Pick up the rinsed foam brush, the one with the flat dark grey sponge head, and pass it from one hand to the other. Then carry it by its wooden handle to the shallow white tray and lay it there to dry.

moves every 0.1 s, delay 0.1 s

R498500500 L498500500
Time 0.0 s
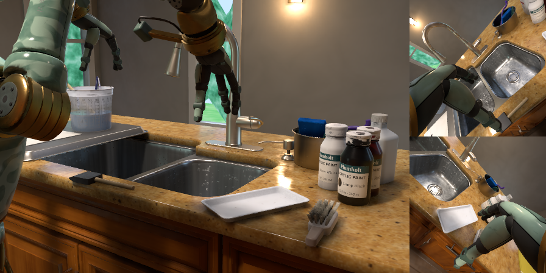C512 R501525408500600500555500583081t513490603i518589604m503590605e442468407 L441509467500600500445500417081t513510603i518411604m503411605e374473465

Lm500501500
Li498500500m500516499
L498500499i496500500m500537488
Li496500500m501547468
Li497500500m502535463
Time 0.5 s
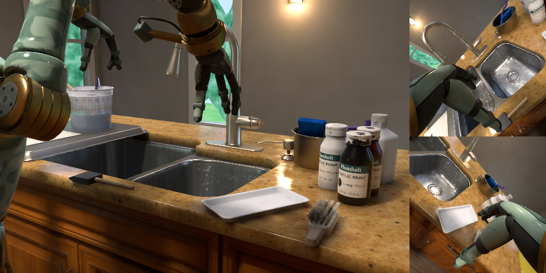C512 R501525408500600500555500583081t513490603i518589604m503590605e442468407 L441509467500600500445500417073t513510603i515411604m503438599e374473465

hold
Lm501504488
R499499499 Lm500502494
Lm500500496
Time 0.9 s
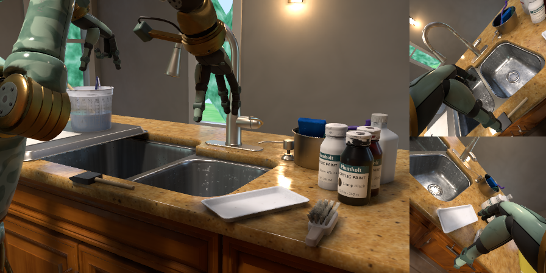C512 R501525408500600500555500583081t513490603i518589604m503590605e442468407 L441509467500600500445500417061t513510603i513411604m505463566e374473465

Rm500499500 Lm500500497
Ri498500500m500484499
Ri496500500m500463488
Ri496500500m501453468
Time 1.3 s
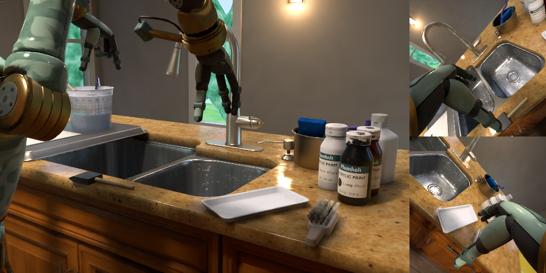C512 R501525408500600500555500583081t513490603i517589604m503580605e442468407 L441509467500600500445500417061t513511603i513411604m505463563e374473465

Ri497500500m502464463
Rm501484473
Rm501496488
Rm500499494
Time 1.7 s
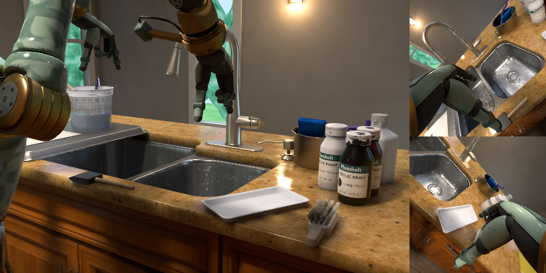C512 R501525408500600500555500583061t513490603i513589604m505537568e442468407 L441509467500600500445500417061t513511603i513411604m505463563e374473465

Rt500501500m500500496 Lt500499500
R498501501500498500500t500508501i500492501m500500497 L498503500t500492501i500508501
R497502502500496499500t500511498i500489497 L498507501t500489498i500511497
R496504505501491499500t500514492i500487491 L497515504500499500500t500486492i500513491
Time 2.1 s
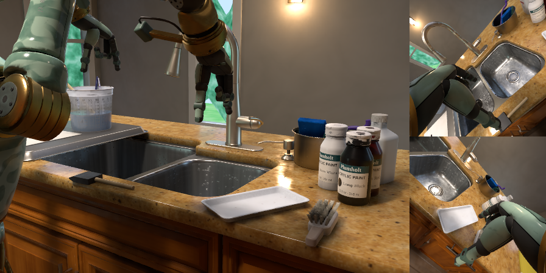C512 R501525408500600500554500584053t513494604i513584605m505537563e443468407 L441510467500600500445500417053t513506604i513416605m505463563e374474465

R495506509501486499500t500513487i500488487 L495524507t500487487i500512487
R495508511501483499500t500510489i500490490 L495532508500498500500t500490489i500510490
R495509512501481499500t500510493i500490495e513504503 L495538508500498500500t500490493i500510495
R495509511501481498500t500508498i500495499e514505506 L495541508500498500500t501491497i501509498
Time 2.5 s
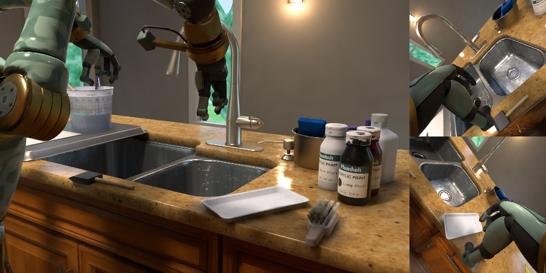C512 R499528413501600501534499594029t513510592i513567592m505537562e445468405 L440521470500600500447500415029t513490592i513433592m505463563e373476468

R495509511501481498500t500507498i501493498m500500499 L495541509500498500500t500496499i500503499
R495509511501481499500t500503500i500497500m501500500 L495540508t500490498i501509497m500500498
R495509511501481499500i500498500m500500501 L495540508501498500500t500499500i500502500m500500499
R494509511501481498500m500500501 L495541508i500501501m500500501
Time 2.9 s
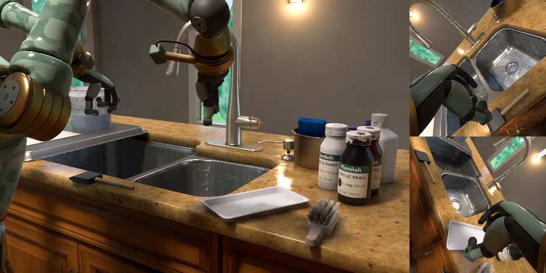C512 R498533418502600503506497600019t513517591i514561591m505537562e450469406 L438539474500600500449500414016t513481590i514442590m505463562e375480473

R494508511501481498500t500501499i500496499m499500500 L495541508500498501500t501501500i500499501m500500501
R495508512501481499500t501509497i502490496m500500497 L495540507t500495499i501507498m500500499
R495509512501481499500t501500500i500501500m500500499 L496540506500499500500t500499500i500500501m500499500
R495509511501482499500 L497538505i500498501m500500501
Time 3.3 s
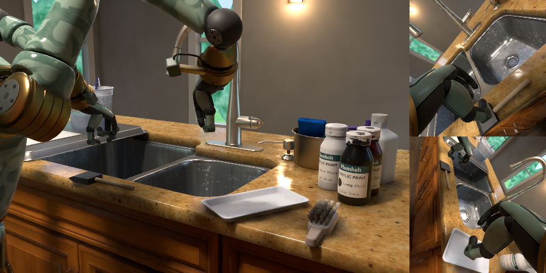C512 R496537423503600505477496597012t514522589i515555589m505537561e455471407 L437557477499600500451499413013t514479590i515444590m505463562e379487477

R495508510501482498500t500496501 L497534502m500500501
R495506508501485498500m500500501 L497525500
R496504506501490499500 L498516499
R497502503500495500500 L498508499
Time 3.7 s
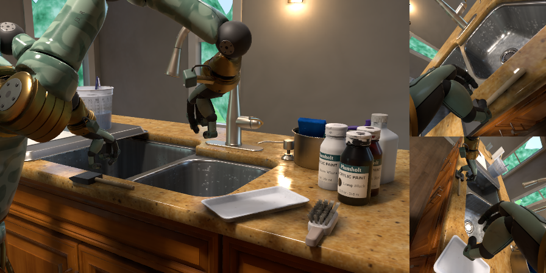C512 R495540428504600507454496589018t514518590i514561591m505537562e458473408 L436570478499600500451499413016t514481590i514441592m505463563e384494479

hold
R498500499
hold
L499500500
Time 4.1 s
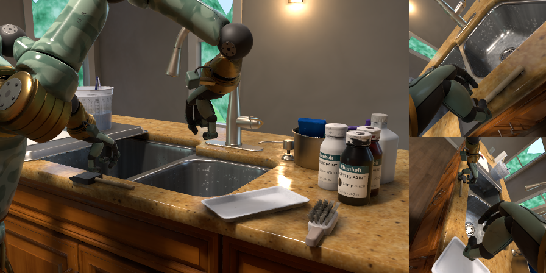C512 R495540428503600507451496587018t514518590i514561591m505537562e459474408 L436572478499600500451499413016t514481590i514441592m505463563e385495480

hold
hold
R497500499
hold
hold
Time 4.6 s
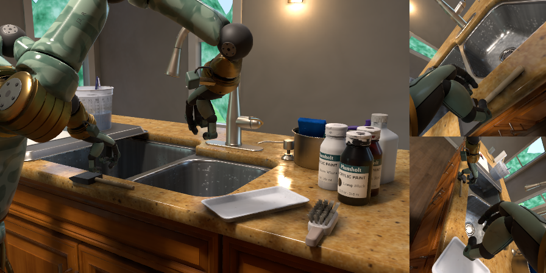C512 R495540428503600507452496587018t514518590i514561591m505537562e459474408 L437572478499600500451499413016t514481590i514441592m505463563e385495480

hold
L498502500
L497506501500499500500
L497511501
L497514501
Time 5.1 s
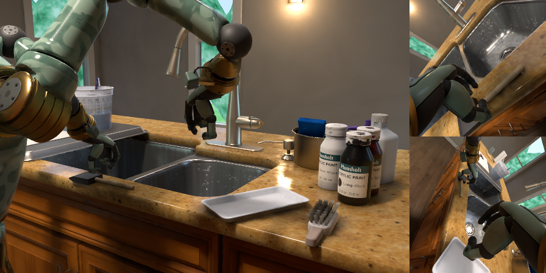C512 R495540428503600507452496587018t514518590i514561591m505537562e459473408 L436573479499600500452499412016t514481590i514441592m505463563e386496480

L497516501
L497515501
L498511500
L498507499
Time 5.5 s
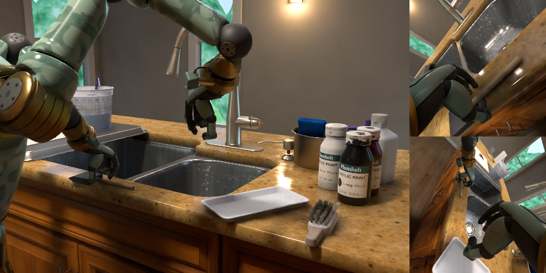C512 R495540428503600507452496587018t514518590i514561591m505537562e459473408 L436579479498600500452499412016t514481590i514441592m505463563e387500481

hold
L498502499
Li499500501
hold
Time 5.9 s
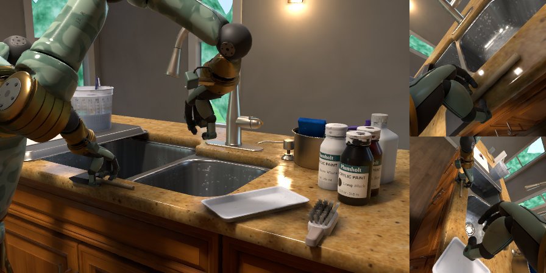C512 R495540428503600507452496587018t514518590i514561591m505537562e459473408 L436581479499600500452500412016t514481590i514441591m505463563e388501481

Lt501496500i500503501
L498500499t501495500i501504501
L498499499
L498499499i500505500
L498499499t500498500i500505500
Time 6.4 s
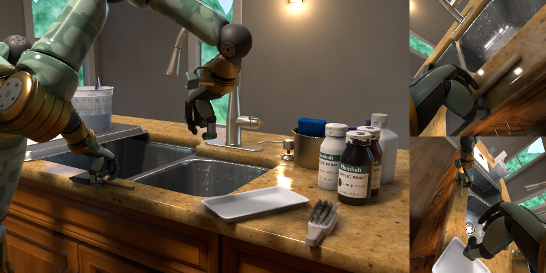C512 R495540428503600507452496587018t514518590i514561591m505537562e459474408 L436581479499600500452499412010t515476590i515444591m505463563e388501481

Li500505500
Lt500498500i501505500
Lt500497500i501505500
Lt500497500i501505500
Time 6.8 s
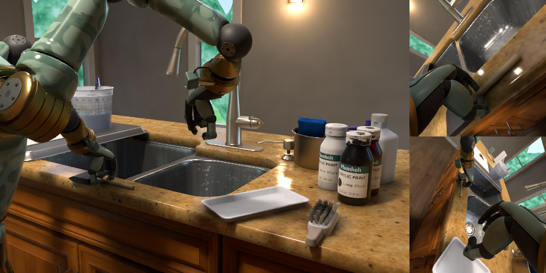C512 R495540428503600507452496587018t514518590i514561591m505537562e459473408 L436580479498600500452499412005t515474590i515450592m505463562e388501481

L498500500t500497500i500505500
L497500500t500500499i500501499
Lt500498498i500503497m500500498
Lt501496497i501504496m500500497
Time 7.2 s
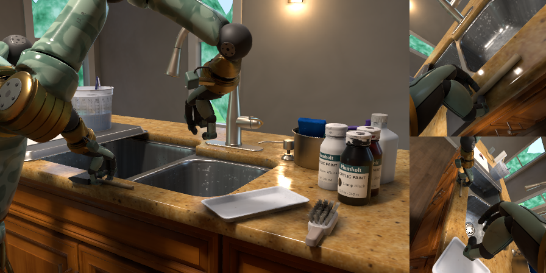C512 R495540428503600507452496587018t514518590i514561591m505537562e459473408 L435580479498600500452499412003t515473591i515453592m505463562e388501481

L498500499i501504498
Lt501495498i501505498m500500497e499504502
Li501505499
Lm500500497
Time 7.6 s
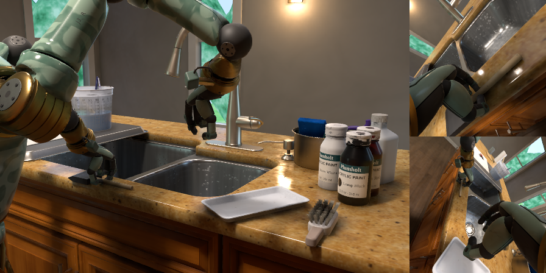C512 R495540428503600507452496587018t514518590i514561591m505537562e459474408 L435580479498600500452499412002t515473590i516454591m505463559e387501481

hold
hold
R497500500500498500500 Lm500500498
R496501502500496499500 L499498500
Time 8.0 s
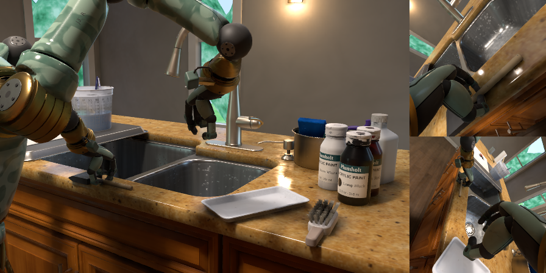C512 R495540428503600507451496587018t514518590i514561591m505537562e459474408 L435580479498600500452499412002t515473590i516454592m505463556e387501481

R493503504501492499500 L499495500
R490504507501488499500 L499493499m500500498
R488505509501484499500 L501491498500502500500
R487506510501482499500 L506488496500506500500
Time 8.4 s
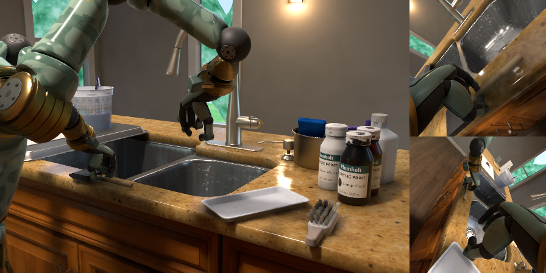C512 R492542431504600508439496579018t514518590i514561591m505537562e459474409 L435578479498600500452499412002t515473590i516454592m505463554e387500481

R486507510501482499500 L513485494500511500500
R486507510501482498500 L518485492500515500500i500505497m500499499
R486506510501482498500 L522485491500518499500
R487506510501482499500 L523485490500519499500
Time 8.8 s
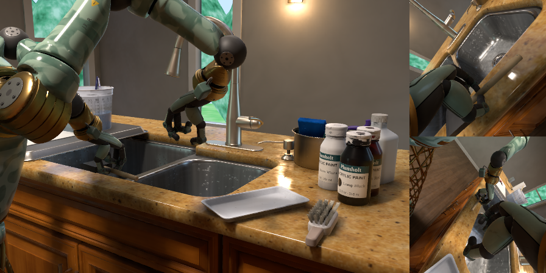C512 R487545435503599510420496559018t514518590i514561591m505537562e459476412 L442572477498600500437499422002t515473590i516454591m505463553e386497479

R487507510501482499500 L523485490500519499500
R487506510501482499500 L523487490500519499500
R486506510501482499500 L523490490499519499500
R486506510502482498500 L523493490499518500500
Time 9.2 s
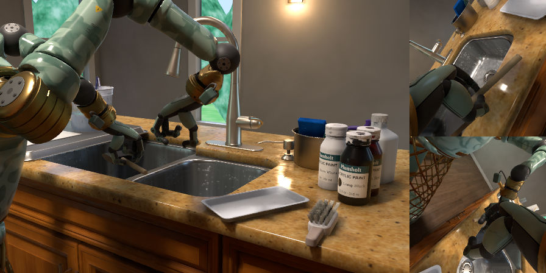C512 R482548440501599512406497535018t514518590i514561591m505537562e458478416 L453566472499600501417500444002t515473590i516454591m505462553e388495477

R486507510501482498500 L523495490500518499500
R487507510501482499500 L523497489500519499500
R487506510501483499500 L522499490500519499500
R487506509501484499500 L521500490500518499500
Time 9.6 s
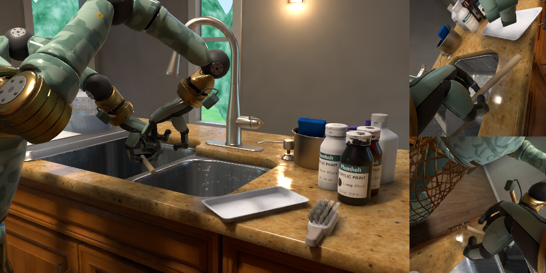C512 R476551445500599514400498508018t514518590i514561591m505537562e457481420 L464564468499600500405499469002t515473590i516454591m505462553e392497476

R489505508501486499500 L517500492500515499500
R492503505501490499500 L511500494500510499500
R494501502501495499500 L505500496500506500500
hold
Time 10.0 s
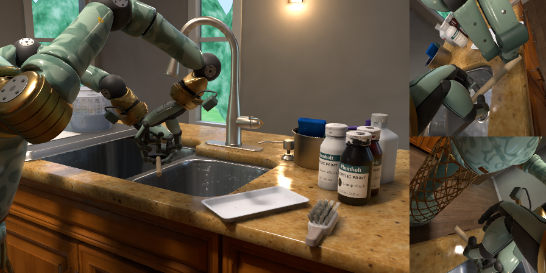C512 R473553448498599515400500490018t514518590i514561591m505537562e455483424 L472564465500600500401500487002t515473590i516454591m505462553e396503475

R498500499500500500500
L497500499500500499500
hold
hold
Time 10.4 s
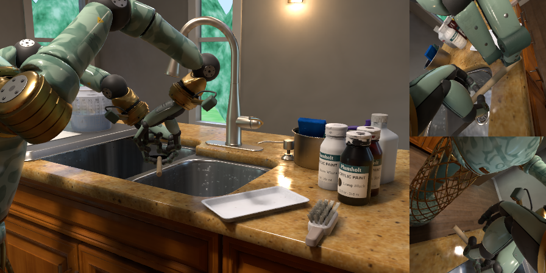C512 R473553448498599515401500490018t514518590i514561591m505537562e454483424 L472564465500600500401500489002t515473590i516454591m505462553e397503475

R498503500
R497506501500500499500
R496511501
R496516502501500499500
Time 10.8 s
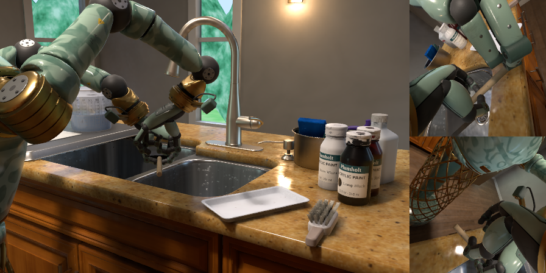C512 R472555449499599515401501490018t514518590i514561591m505537562e455484424 L472564465501600500401501489002t515473590i516454591m505462553e397503475

R497519503
R498518502
R499513501
R498508500
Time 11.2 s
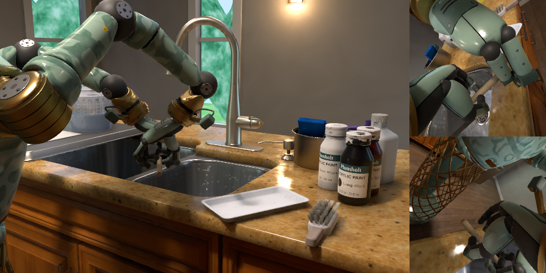C512 R472562450500599516401501490018t514518590i514561591m505537562e456488427 L472564465501600500401501489002t515473590i516454591m505462553e397503475

hold
hold
hold
R499500500
R499500500t500504500i500496500
